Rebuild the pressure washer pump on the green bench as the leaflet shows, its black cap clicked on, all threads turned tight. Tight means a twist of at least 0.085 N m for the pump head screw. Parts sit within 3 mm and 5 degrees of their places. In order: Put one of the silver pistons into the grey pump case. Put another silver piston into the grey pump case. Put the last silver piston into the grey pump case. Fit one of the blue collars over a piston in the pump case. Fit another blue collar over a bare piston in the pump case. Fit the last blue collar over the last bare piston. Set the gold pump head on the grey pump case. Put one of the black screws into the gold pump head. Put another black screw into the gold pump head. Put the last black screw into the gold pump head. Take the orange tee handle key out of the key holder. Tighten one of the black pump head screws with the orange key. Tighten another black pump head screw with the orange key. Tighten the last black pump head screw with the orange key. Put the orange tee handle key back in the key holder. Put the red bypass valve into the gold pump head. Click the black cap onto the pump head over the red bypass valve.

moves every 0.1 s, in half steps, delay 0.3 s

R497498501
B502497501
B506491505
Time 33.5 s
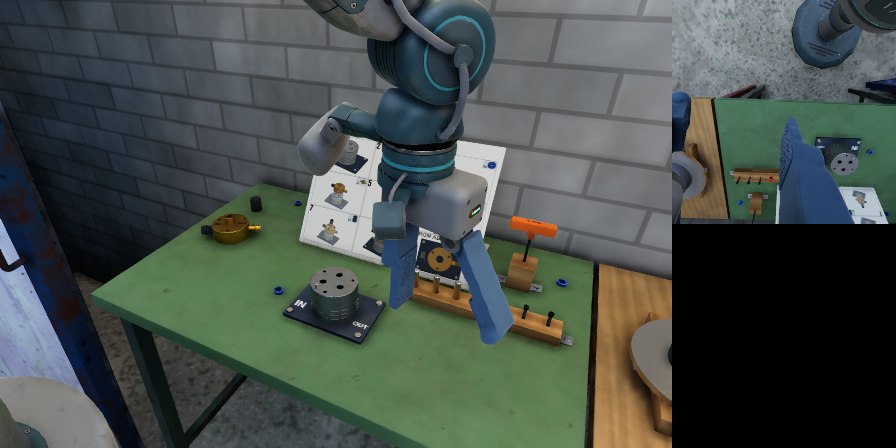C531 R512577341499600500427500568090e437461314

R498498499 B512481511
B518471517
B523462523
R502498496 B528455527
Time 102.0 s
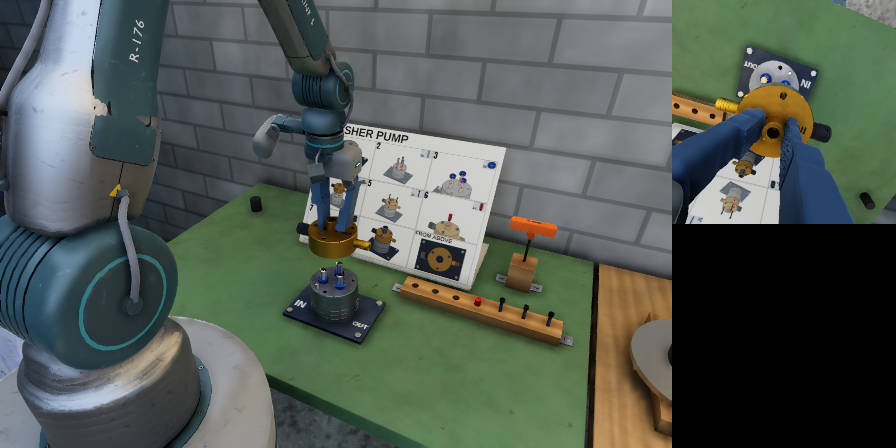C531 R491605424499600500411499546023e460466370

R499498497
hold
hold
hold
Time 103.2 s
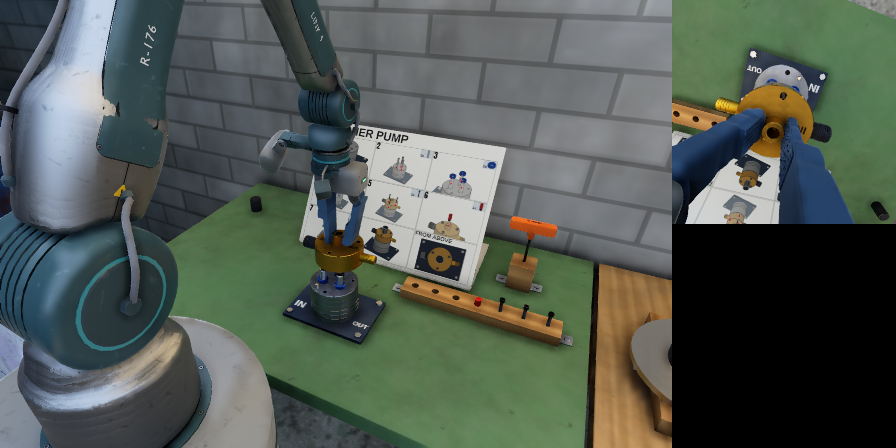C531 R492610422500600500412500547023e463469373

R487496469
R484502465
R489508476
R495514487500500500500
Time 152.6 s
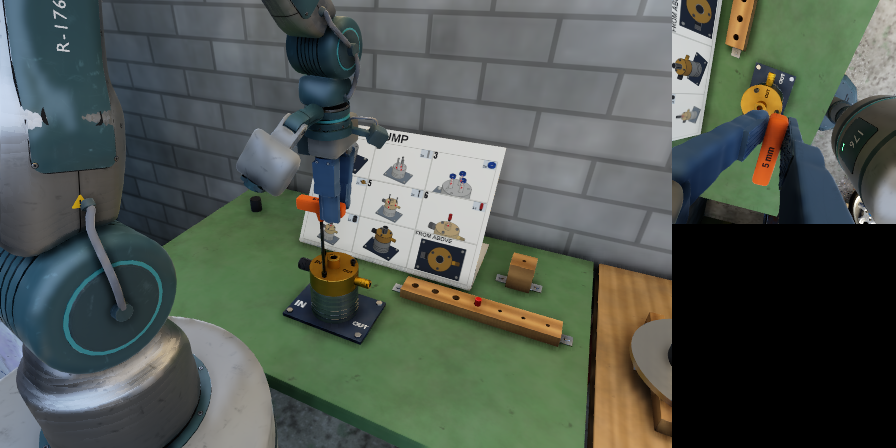C531 R491586402501600501447501415018e450457345

R471500503502616505500
R472500510502616505500
R474500515503618503500
R479500519503618503500
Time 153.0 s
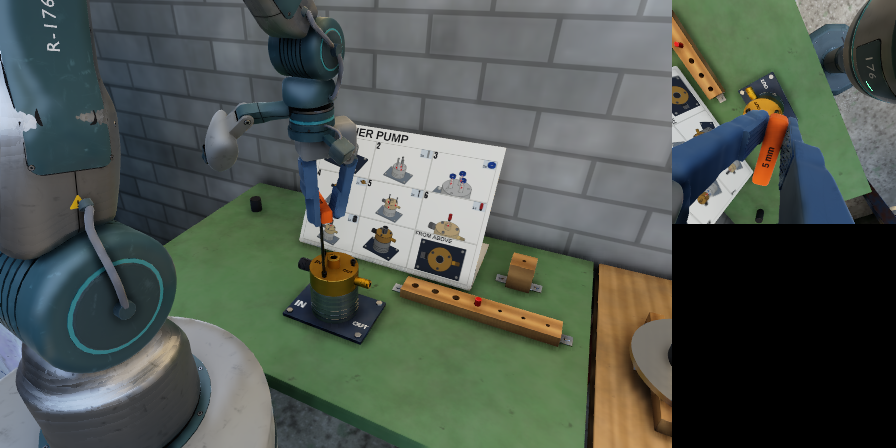C531 R486586401502600500402502480018e447456343

R484500524505616504500
R489500526505616504500
R493500527506616502500
R499500528504618502500
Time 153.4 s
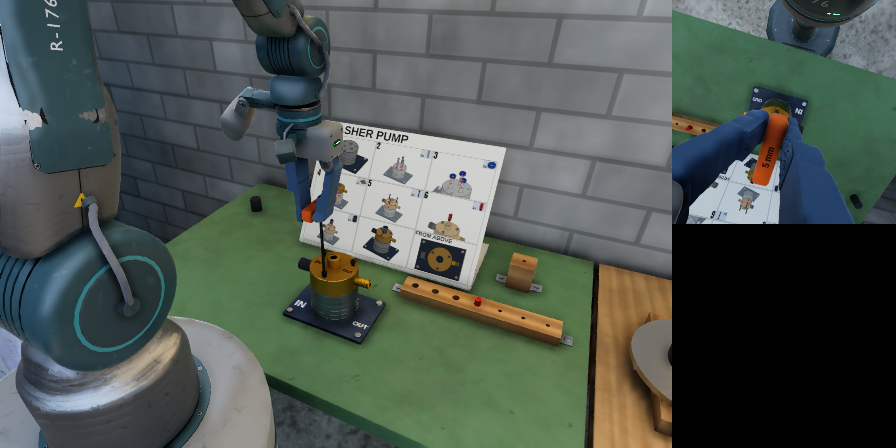C531 R482586404501600498418502558018e446456344

R506500526504618500500
R511500524504616500500
R517500520504616500500
R522500516504616500500
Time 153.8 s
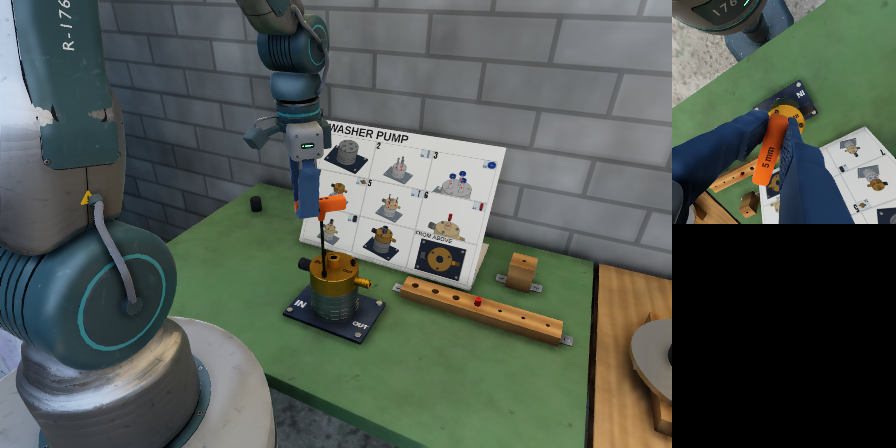C531 R481586409500600498486502599018e447457348

R525500513503618499500
R526500506502618496500
R528500501502618496500
R528500495501618498500
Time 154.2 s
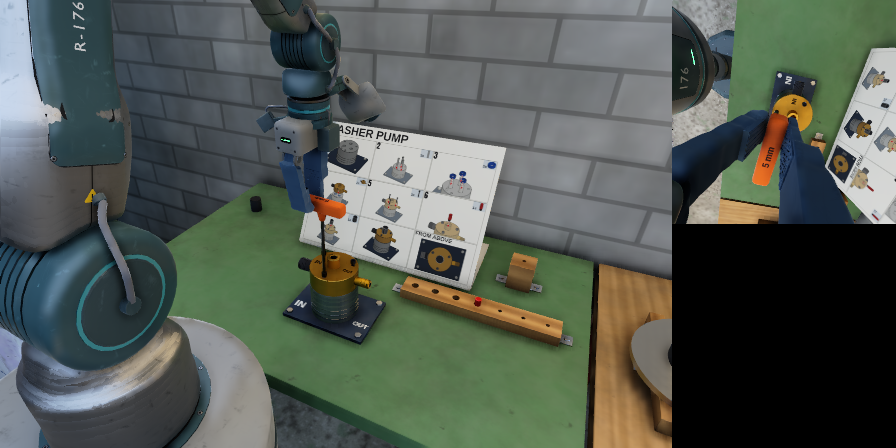C531 R485586413499600499562501578018e450458352

R526500489501614498500
R520500489499596497500
R511500489499572497500
R505492493499538497500
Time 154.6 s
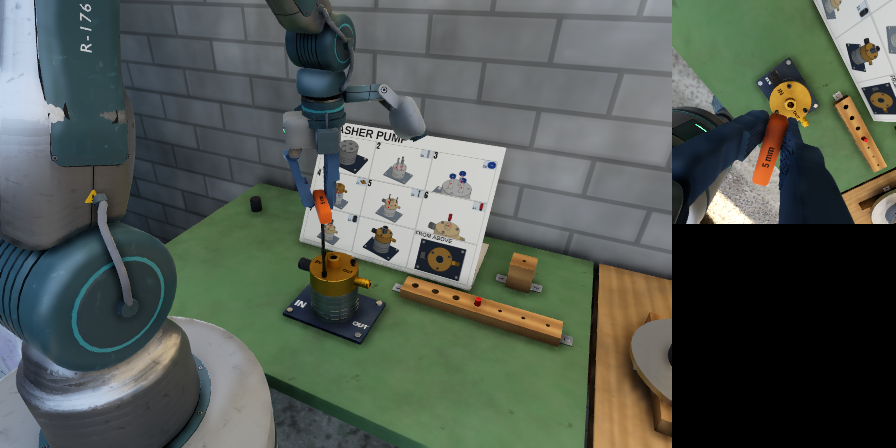C531 R490586414499600500600501508018e452459353

R501486498500510500500
R496482500498484499500
R492488503500464500500
R484492506500432500500
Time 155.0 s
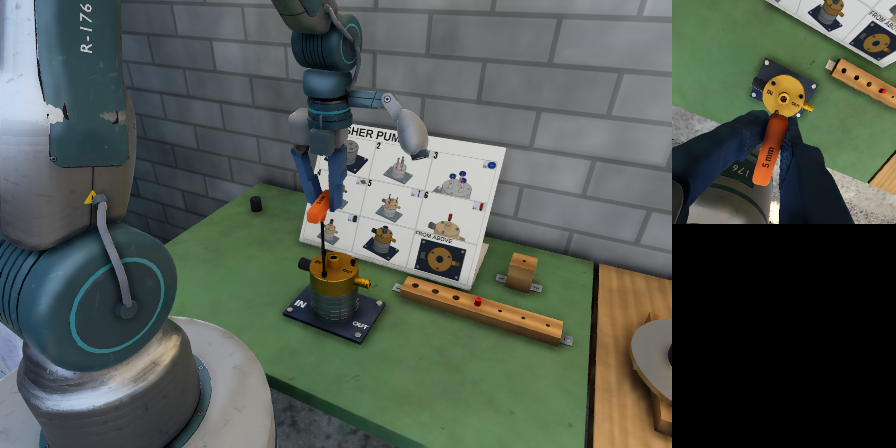C531 R492586413500600500594500466018e453459352

R477496508500404500500
R472498504501386498500
R470498498502384501500
R473498493502382501500
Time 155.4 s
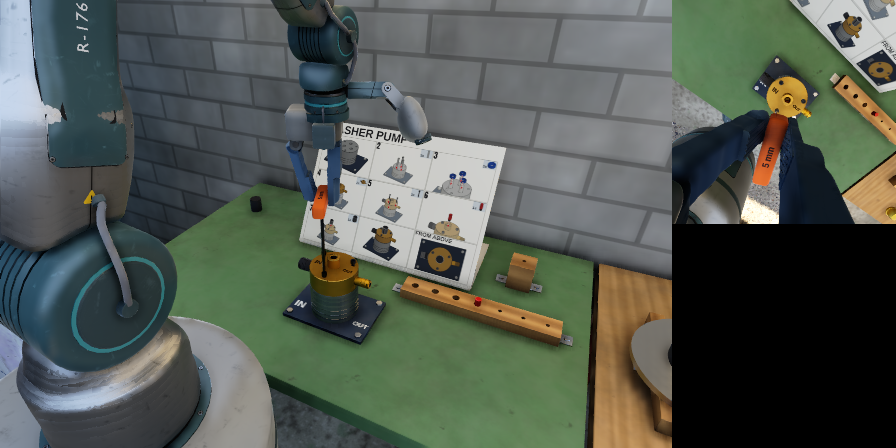C531 R490584414500600499600500499018e452458352

R474498489500382500500
R476498484500382500500
R479498478500382500500
R485498474500382500500
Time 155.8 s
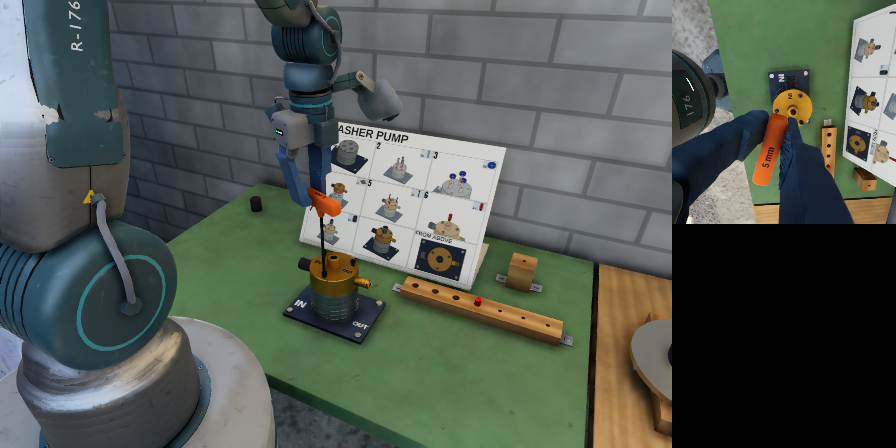C531 R485584413500600500569500572018e449458350

R490496472500382500500
R497498471499384502500
R502498470497384501500
R507498473498382499500
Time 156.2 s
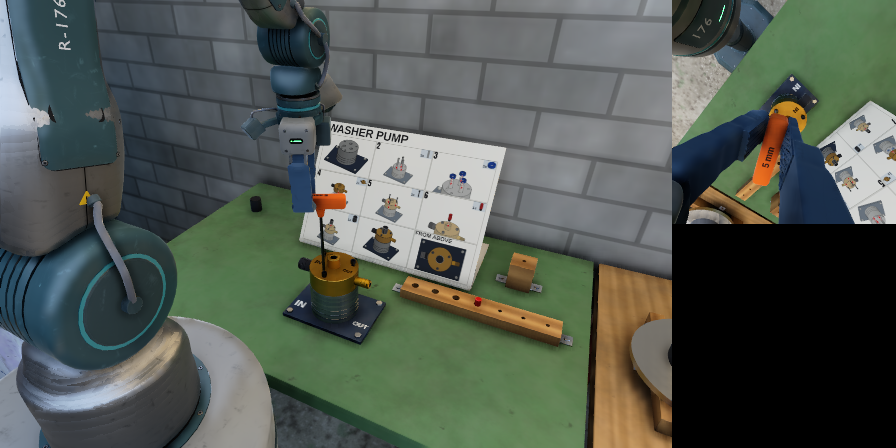C531 R481584409501600500494500600018e447457347

R511498474500382500500
R516498476500382500500
R521498481498382499500
R525498487499382497500
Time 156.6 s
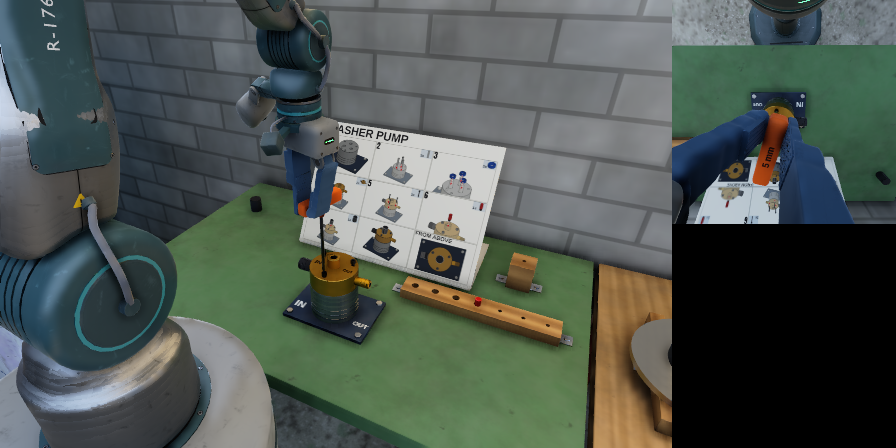C531 R482584404500600500423500563018e446456343

R525498491498382499500
R526498496498382499500
R525498502498380499500
R525498508501380498500
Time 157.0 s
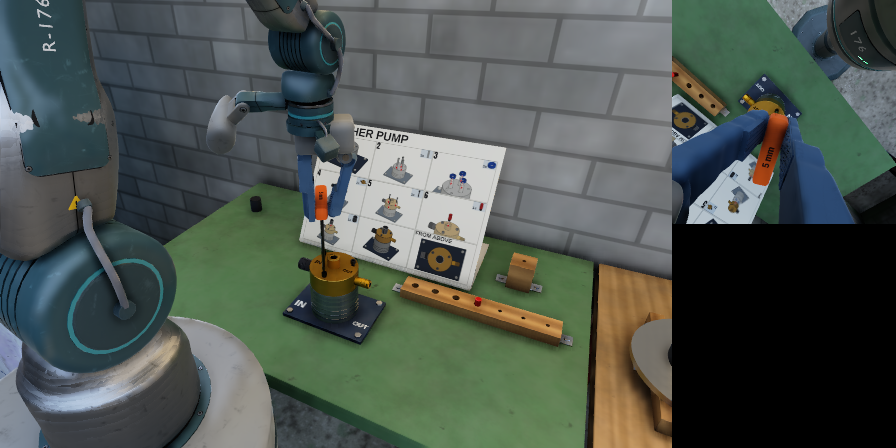C531 R486584401500600500401500487018e446456342

R522498514501382498500
R519498517501382498500
R515498521498386499500
R508496518498406499500
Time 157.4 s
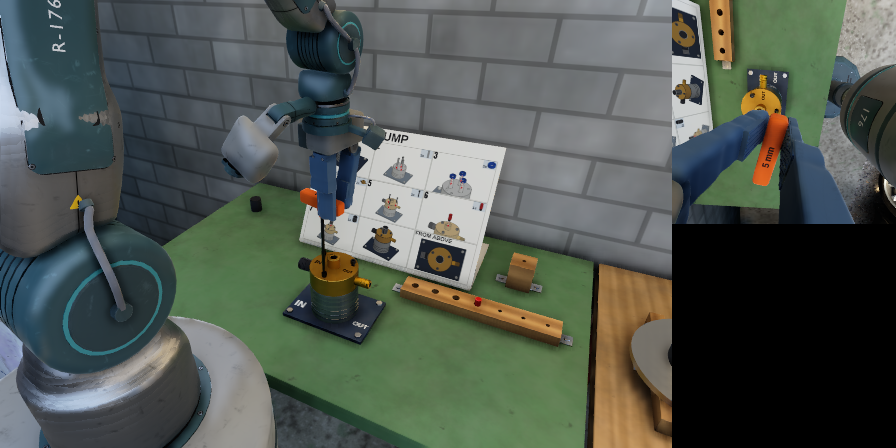C531 R492585402499600500443500418018e449457344

R503496514501432498500
R500498506503464499500
R499498502503484499500
hold
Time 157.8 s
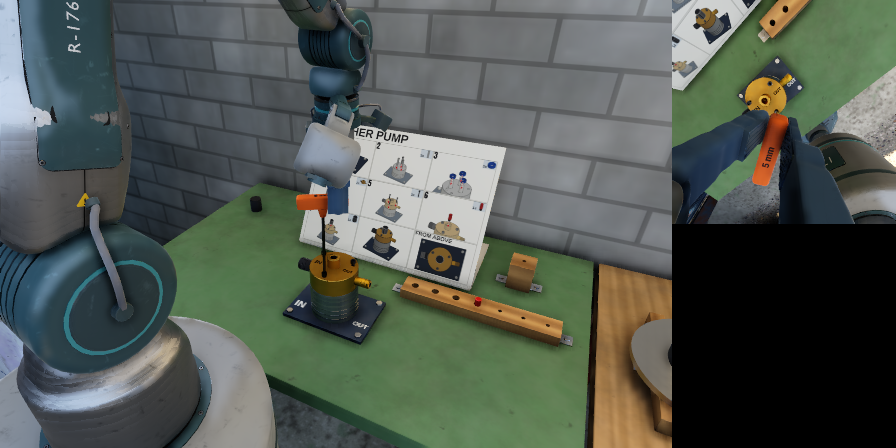C531 R494585406499600499511499401018e452458348

hold
hold
R497498497
R497502497
